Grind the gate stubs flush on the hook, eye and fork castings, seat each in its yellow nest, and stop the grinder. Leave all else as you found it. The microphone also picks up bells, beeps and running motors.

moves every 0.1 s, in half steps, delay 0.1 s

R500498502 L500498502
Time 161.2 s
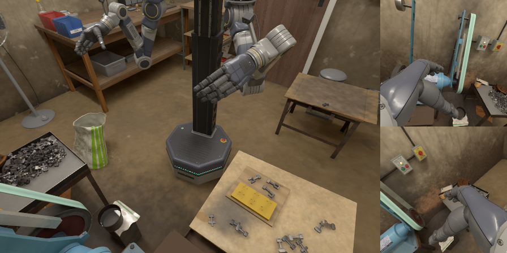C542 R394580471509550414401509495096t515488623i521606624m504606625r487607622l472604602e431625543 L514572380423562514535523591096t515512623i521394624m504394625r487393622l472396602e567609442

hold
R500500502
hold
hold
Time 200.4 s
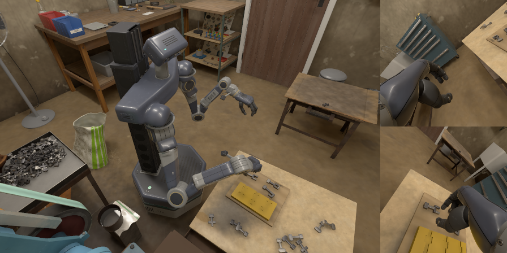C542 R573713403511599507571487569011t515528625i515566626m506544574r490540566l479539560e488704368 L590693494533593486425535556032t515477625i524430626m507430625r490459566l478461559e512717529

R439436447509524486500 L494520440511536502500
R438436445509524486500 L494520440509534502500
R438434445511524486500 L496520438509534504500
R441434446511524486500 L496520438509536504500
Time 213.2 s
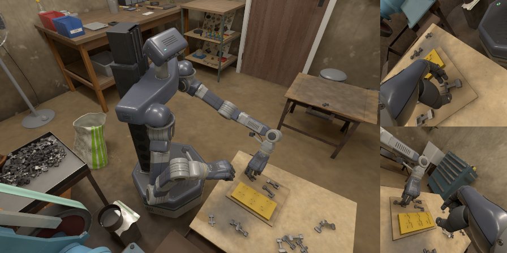C542 R539675372545588512586453522010t515529625i515565626m506543574r490540566l479539560e462709372 L584729414504600504571494570032t514477624i524429625m506430624r490460563l479461557e555679486

L493502504498518500500m500499501
L491502504500528500500r500500502
L491504504500530500500l500500501
L492508502500524500500
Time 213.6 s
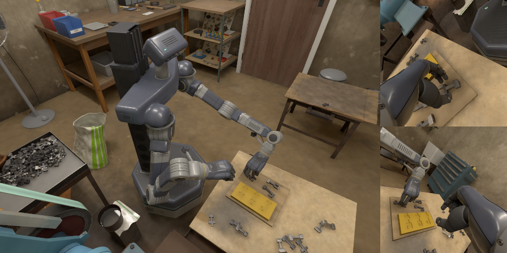C542 R539675372545588512586453522010t515529625i515565626m506543574r490540566l479539560e462709372 L582730415504600503581495559033t515477625i524429625m506429625r490460566l479461559e555677484

L496514503
L496518503
L498518502
L498514502
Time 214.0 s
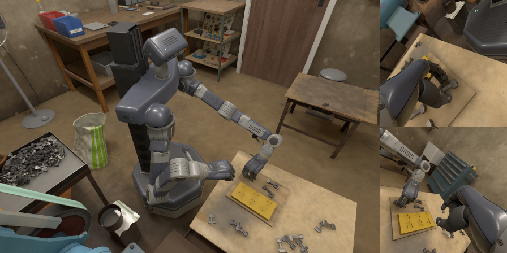C542 R539675372545588512586453522010t515529625i515565626m506543574r490540566l479539560e462709372 L582732415504600503585495553033t515477625i524429625m506429625r490460566l478461559e554675480

L498510500
L498508502
hold
hold
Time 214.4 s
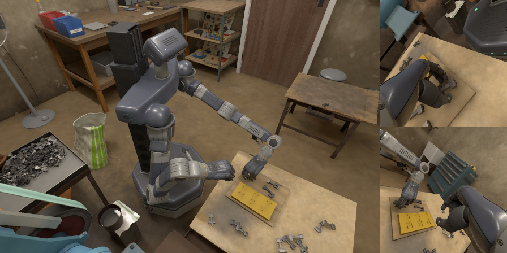C542 R539675372545588512586453522010t515529625i515565626m506543574r490540566l479539560e462709372 L581735415504600503585495553032t515477625i524429625m506430625r490460566l478461559e553675479

Lt500494500i500504500m500505500
hold
Lt500495500i500504500m500505500
Lt500495500i500505500m500505500
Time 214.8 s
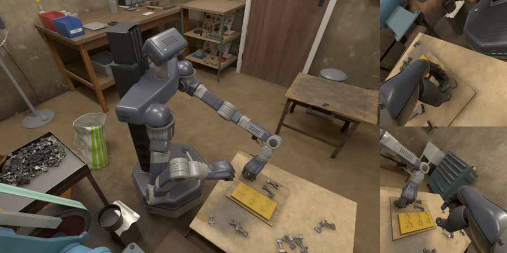C542 R539675372545588512586453522010t515529625i515565626m506543574r490540566l479539560e462709372 L581735415504600502585495553025t515472625i524431625m506434625r490460566l478461559e553675479

L501504504t500496500m500505500
L501504504t500496500i499506500m500501500
Lt500495500i499506500m500499500
Lt500495500i499507500
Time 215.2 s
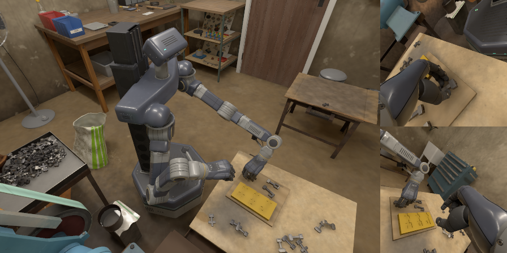C542 R539675372545588512586453522010t515529625i515565626m506543574r490540566l479539560e462709372 L581735414504600502585496553018t515467625i524433626m506437626r490460566l478461559e553675479

Lt500500499i500509499
Li500510499
Lt500502500i499511499
Lt501495499i498507498m500503499
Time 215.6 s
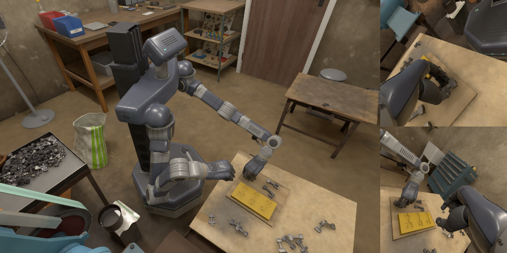C542 R539675372545588512586453522010t515529625i515565626m506543574r490540566l479539560e462709372 L581734414503600502585496553016t515467624i525436627m506436626r490460566l478461559e553675479

Lt502485496i497511496m500507497r500500498l501500498
Lt503476491i497516493m499511495r500500497
Lt503476490i497517493m499510496l501500497
Li498516494r500500497
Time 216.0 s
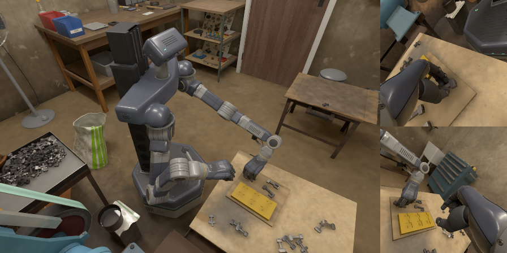C542 R539675372545588512586453522010t515529625i515565626m506543574r490540566l479539560e462709372 L581735414504600502585496553006t515461623i523441625m506441623r491460564l479461558e553675479

Li499512496r500500497l501500497
Lr500500497
Lt502480492r500500497l500500498
Li499508498m499506498l501501500
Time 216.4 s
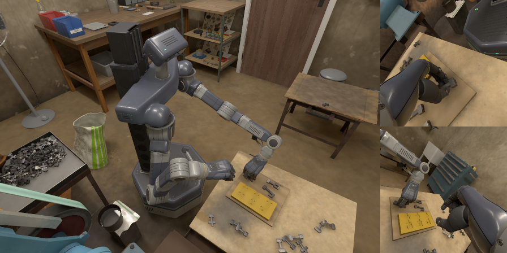C542 R539675372545588512586453522010t515529625i515565626m506543574r490540566l479539560e462709372 L581735414504600502585495553005t515461623i523441625m507441624r491460561l480461554e553675479

Li499507498
hold
Li499508497m499507497
hold
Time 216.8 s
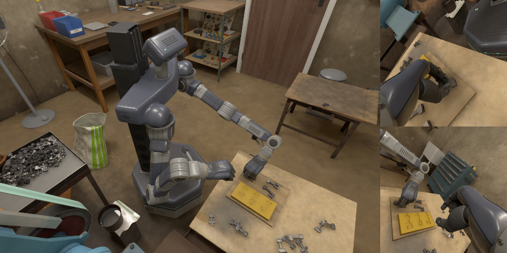C542 R539675372545588512586453522010t515529625i515565626m506543574r490540566l479539560e462709372 L581735415504600502585495553005t515460623i523440626m506440624r491460559l480462554e553675479

hold
hold
hold
hold
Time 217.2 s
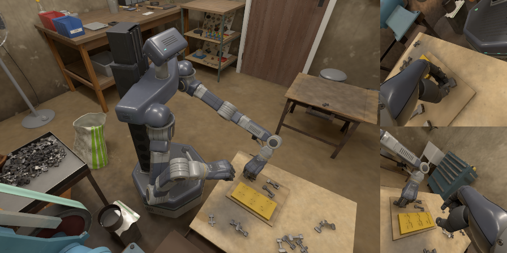C542 R539675372545588512586453522010t515529625i515565626m506543574r490540566l479539560e462709372 L581735415504600502585495553005t515460623i523440625m506440624r491460559l480462554e553675479

hold
hold
hold
hold
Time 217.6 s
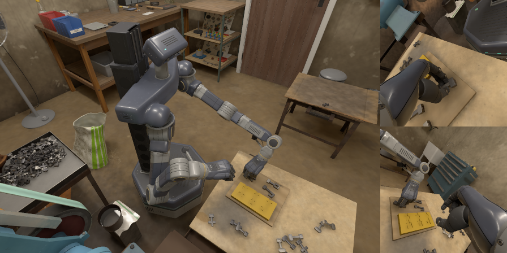C542 R539675372545588512586453522010t515529625i515565626m506543574r490540566l479539560e462709372 L581735415504600502585495553005t515460623i523440625m506440624r491460559l480462554e553675479

hold
hold
hold
hold
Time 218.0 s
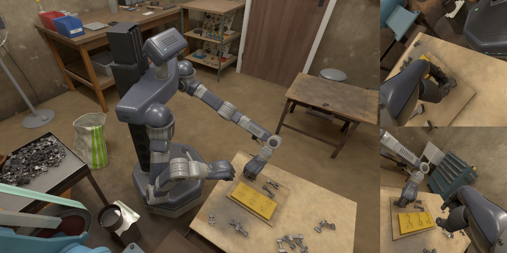C542 R539675372545588512586453522010t515529625i515565626m506543574r490540566l479539560e462709372 L581735415504600502585495553005t515460623i523440625m506440624r491460559l480462554e553675479

hold
hold
hold
hold
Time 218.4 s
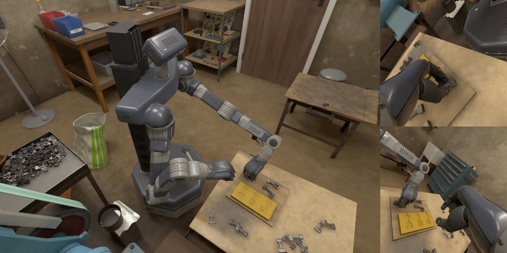C542 R539675372545588512586453522010t515529625i515565626m506543574r490540566l479539560e462709372 L581735415504600502585495553005t515460623i523440625m506440624r491460559l480462554e553675479

hold
hold
hold
hold
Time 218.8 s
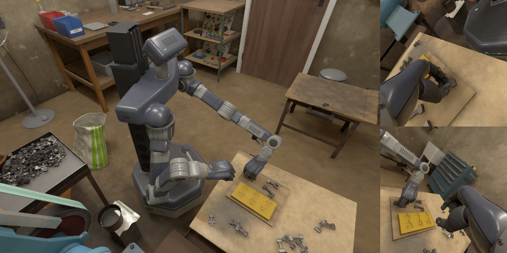C542 R539675372545588512586453522010t515529625i515565626m506543574r490540566l479539560e462709372 L581735415504600502585495553005t515460623i523440625m506440624r491460559l480462554e553675479

hold
hold
hold
hold
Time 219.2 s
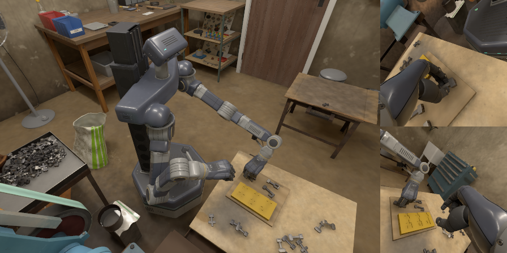C542 R539675372545588512586453522010t515529625i515565626m506543574r490540566l479539560e462709372 L581735415504600502585495553005t515460623i523440625m506440624r491460559l480462554e553675479

hold
hold
hold
L499474504
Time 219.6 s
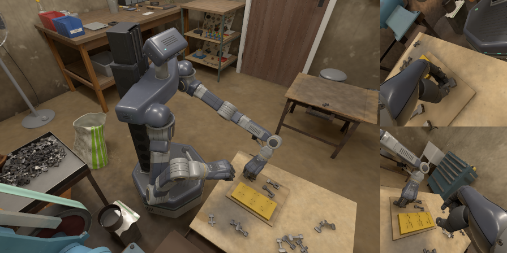C542 R539675372545588512586453522010t515529625i515565626m506543574r490540566l479539560e462709372 L581735415504600502585495553005t515460623i523440625m506440624r491460559l480462554e553675479

R500498500 L495444505500498500500e515498524
R498498500 L482422503500490500500e516508542
L467416508500482500500
L463424509500474500500
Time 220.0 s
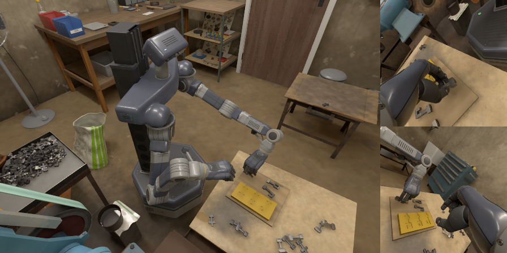C542 R539675372545588512586453522010t515529625i515565626m506543574r490540566l479539560e462709372 L579723415504600503582495557005t515460623i523440626m506440624r491460559l480462554e555676484

L469442508500468500500
L478460504500464502500
L486474501500462502500
L490484500500462500500
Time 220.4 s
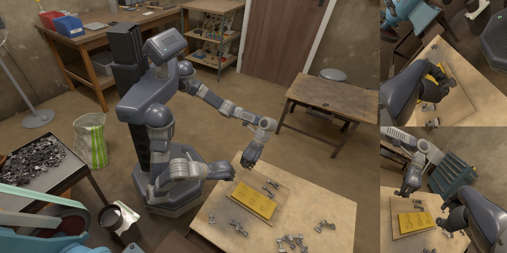C542 R539675372545588512586453522010t515529625i515565626m506543574r490540566l479539560e462709372 L573712416503600504566495575005t515460623i523440626m506440624r491460559l480462554e556682494

L490486500500462500500
L490486500498462500500
L490486500500462500500
L490486500500462500500e495514517
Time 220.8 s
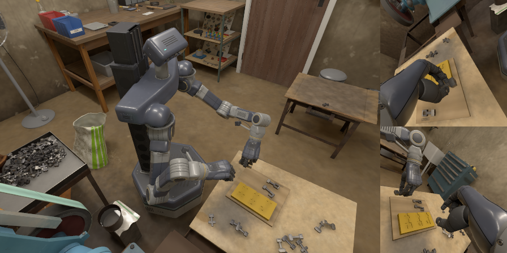C542 R539675372545588512586453522010t515529625i515565626m506543574r490540566l479539560e462709372 L571709416502600505541495591005t515460623i523440626m506440624r491460559l480462554e554687498

L490486500500462500500e495512517
L490486502500460500500
L490486500500462500500
L492488500501464504500
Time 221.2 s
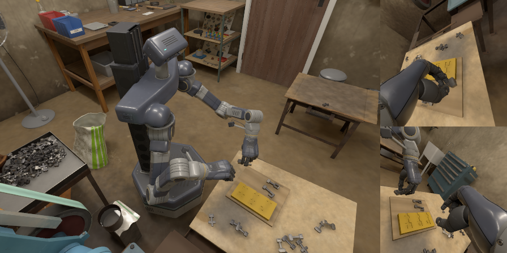C542 R539675372545588512586453522010t515529625i515565626m506543574r490540566l479539560e462709372 L569706416500600505513495599005t515460623i523440626m506440624r491460559l480462554e552690501

L494490499504466511500
L496490501505468517500
L498490500506468519500
L496492501506468521500
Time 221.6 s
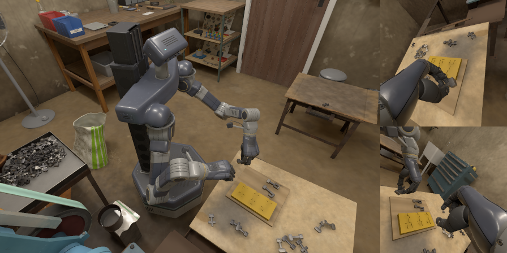C542 R539675372545588512586453522010t515529625i515565626m506543574r490540566l479539560e462709372 L568704416489599507488492599005t515460623i523440626m506440624r491460559l480462554e552691501

L496490501506468521500
L498490500506470521500
L498492500506470521500
L496492501506468521500
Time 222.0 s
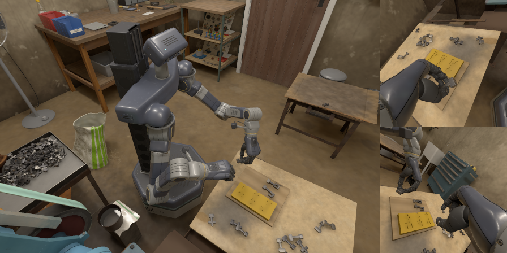C542 R539675372545588512586453522010t515529625i515565626m506543574r490540566l479539560e462709372 L567702415471596507467483593005t515460623i523440626m506440624r491460559l480462554e552690498

L496492503506468521500
L496492503506470521500
L496492503506470521500
L496492503506468521500
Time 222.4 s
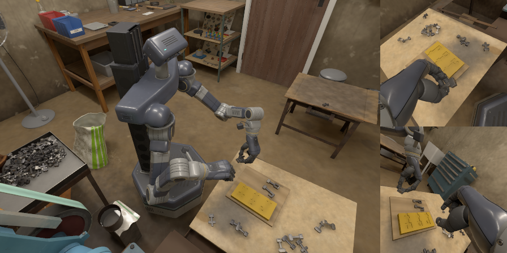C542 R539675372545588512586453522010t515529625i515565626m506543574r490540566l479539560e462709372 L565701415455589503450472582005t515460623i523440626m506440624r491460559l480462554e551690497

L498492502506468521500
L496492503506470521500
L496492503506470519500e500500500
L494494503506468521500e500500502
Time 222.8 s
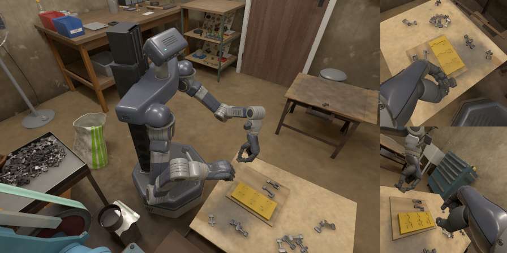C542 R539675372545588512586453522010t515529625i515565626m506543574r490540566l479539560e462709372 L564699415441581494438459567005t515460623i523440626m506440624r491460559l480462554e551690495

L496492503506468521500
L496492503506470521500
L494494503506470521500
L494494503506468521500
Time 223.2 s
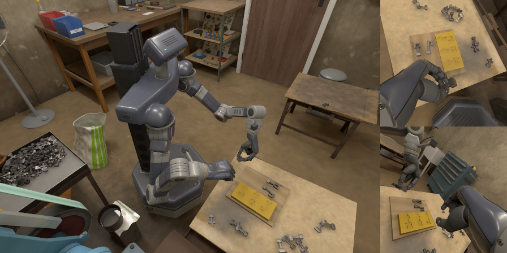C542 R539675372545588512586453522010t515529625i515565626m506543574r490540566l479539560e462709372 L563698415433572484432448551005t515460623i523440626m506439624r491460559l480462554e550691495

L495492505506468521500
L493494505506470521500
L493494504506470521500
L493492504506470521500
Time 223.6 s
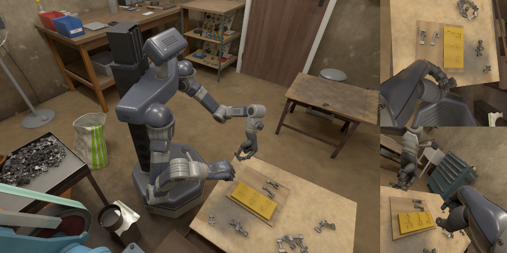C542 R539675372545588512586453522010t515529625i515565626m506543574r490540566l479539560e462709372 L562696415427560469432433529005t515460623i523440626m506439624r491460559l480462554e549693494

L495492505506468521500
L493494505506468521500
L493494504506470521500e502504512
L493492504506470521500e511496524
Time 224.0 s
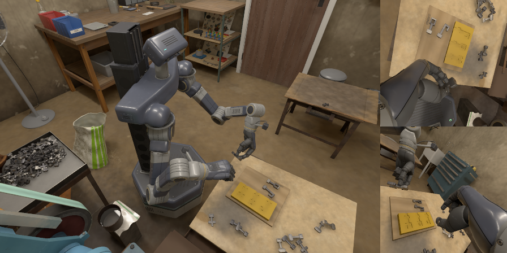C542 R539675372545588512586453522010t515529625i515565626m506543574r490540566l479539560e462709372 L561695415427550453439421510005t515460623i523440626m506439624r491460559l480462554e547695494

L495492505506468521500e514494528
L493492504504470522500e514494528
L493492504504470522500e514494528
L493492504506468521500e506498521
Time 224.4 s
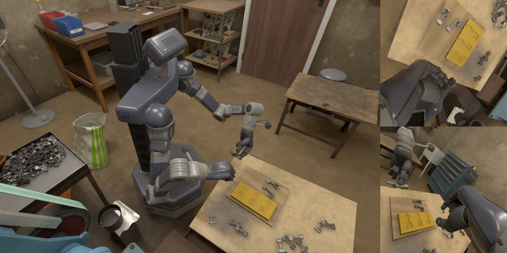C542 R539675372545588512586453522010t515529625i515565626m506543574r490540566l479539560e462709372 L559693415432541439452412494005t515460623i523440626m506439624r491460559l480462554e549694499

L491492504506468521500e500502512
L491492504506470521500e503500516
L491492504506470521500e501502514
L491492504506470521500
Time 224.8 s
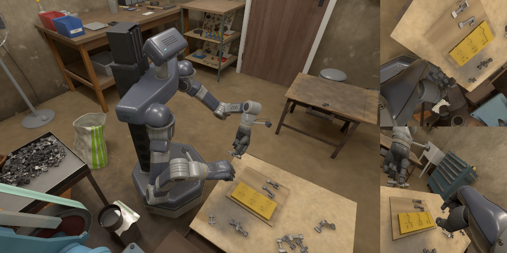C542 R539675372545588512586453522010t515529625i515565626m506543574r490540566l479539560e462709372 L558692415441535427468407481005t515460623i523440626m506439624r491460559l480462554e550694503

L491492504507468523500
L493494504503476518500
hold
hold
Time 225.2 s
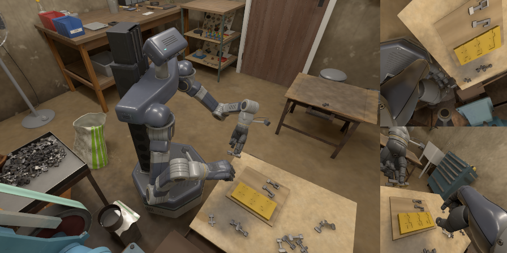C542 R539675372545588512586453522010t515529625i515565626m506543574r490540566l479539560e462709373 L557690415454530416488405472005t515460623i523440626m506439624r491460559l480462554e548696504

hold
B500500499
B500500494
B500500487
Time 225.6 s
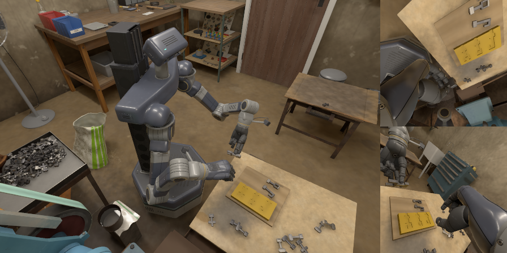C542 R539675372545588512586453521010t515529625i515565626m506543574r490540566l479539560e462709373 L557690415454530417488405472005t515460623i523440626m506439624r491460559l480462554e548696504

B500500479
B500500473
B500500466
B500500460
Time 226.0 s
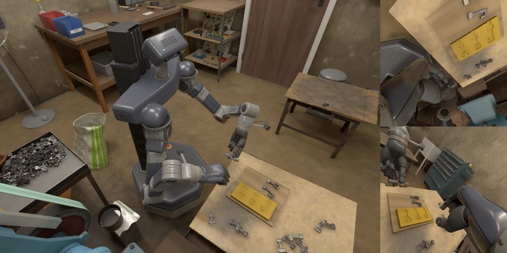C542 R532675367546588509587453515010t515529625i515565626m506543574r490540566l479539560e457709373 L553690409448530420486405473005t515460623i523440626m506439624r491460559l480462554e550696499

B500500453
B500500448
B500500442
B500500437
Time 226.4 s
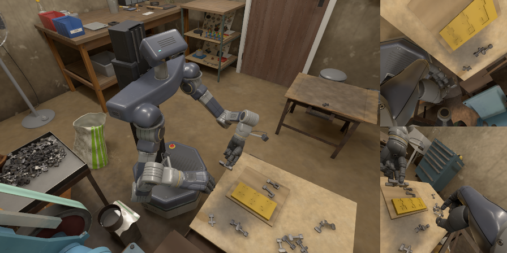C542 R517675358547588502588453502010t515529625i515565626m506543574r490540566l479539560e444709374 L543690396437530429482405476005t515460623i523440626m506439624r491460559l480462554e554696486

B500500433
B500500429
B500500426
B500500423
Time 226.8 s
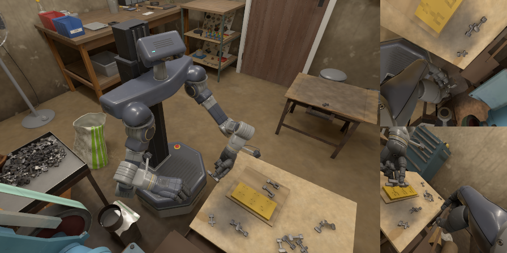C542 R493675349546588492587453484010t515529625i515565626m506543574r490540566l479539560e425709380 L527690380423530443478405480005t515460623i523440626m506439624r491460559l480462554e556696467

B500500420
B500500417
B500500416
B500500416
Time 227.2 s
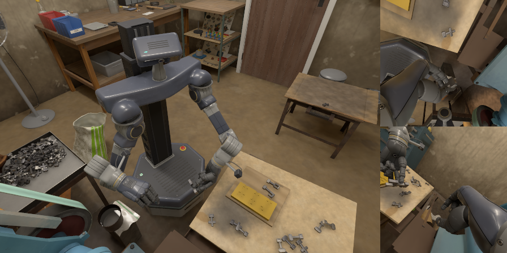C542 R467675345543588483582453466010t515529625i515565626m506543574r490540566l479539560e405709391 L507690369413530461474405485005t515460623i523440626m506439624r491460559l480462554e553696445

B500500417
B500500417
B500500418
B500500419
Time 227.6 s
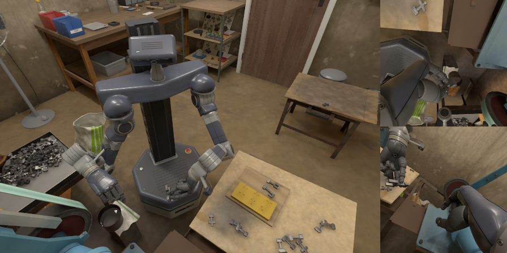C542 R435675348537588472570453446010t515529625i515565626m506543574r490540566l479539560e388709408 L480690361406530484471405492005t515460623i523440626m506439624r491460559l480462554e544696423

B500500422
B500500425
B500500428
B500500432
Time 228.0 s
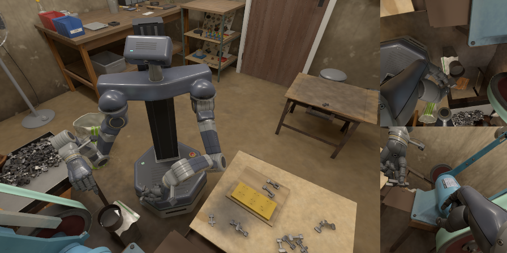C542 R405675359529588463554453430010t515529625i515565626m506543574r490540566l479539560e376709427 L451690360405530510470405500005t515460623i523440626m506439624r491460559l480462554e531696404

B500500436
B500500441
B500500447
B500500453
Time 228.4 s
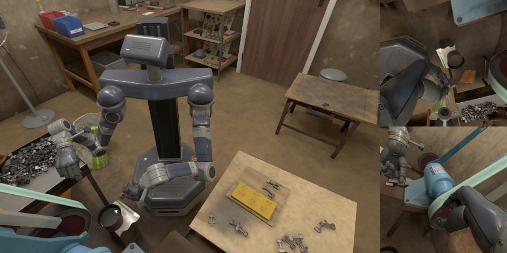C542 R385675372521588458539453421010t515529625i515565626m506543574r490540566l479539560e370709445 L431690364409530528470405506005t515460623i523440626m506439624r491460559l480462554e517696392

B500500458
B500500465
B500500472
B500500478
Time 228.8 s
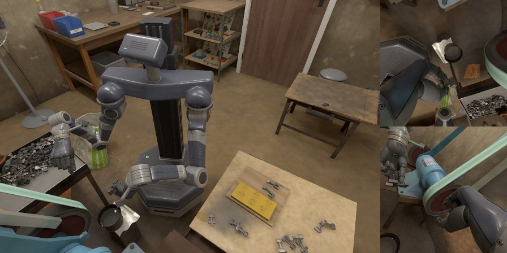C542 R374675382516588456530453417010t515529625i515565626m506543574r490540566l479539560e367709457 L419690368413530538471405509005t515460623i523440626m506439624r491460559l480462554e507696386

B500500485
B500500492
hold
hold
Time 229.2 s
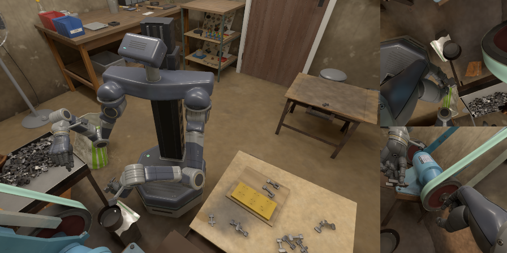C542 R371675385514588456526453416010t515529625i515565626m506543574r490540566l479539560e367709462 L415690370414530542472405510005t515460623i523440626m506439624r491460559l480462554e503696383

hold
hold
hold
hold
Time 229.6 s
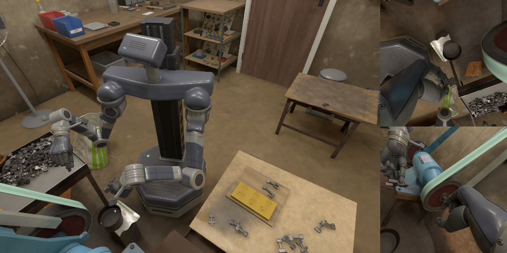C542 R371675385514588456526453416010t515529625i515565626m506543574r490540566l479539560e367709462 L415690370414530542472405510005t515460623i523440626m506439624r491460559l480462554e503696383

hold
hold
R500530469497502494500 L478498460499514504500
R500562439494506491500 L454498419500528508500
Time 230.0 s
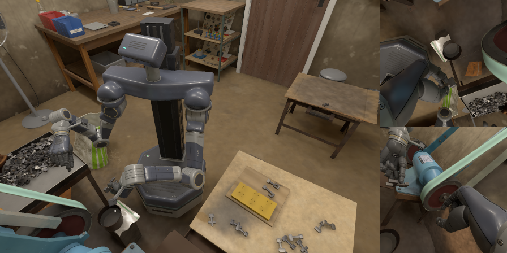C542 R371675384514588455526453416010t515529625i515565626m506543574r490540566l479539560e367709462 L414690369415530543472405511005t515460623i523440626m506439624r491460559l480462554e503696383

R500576425494508489500 L454498421500526508500
R500572427494508489500 L467498445499516506500
R500572427494508489500 L477496464
R500574427494508489500 L483496475498500502500
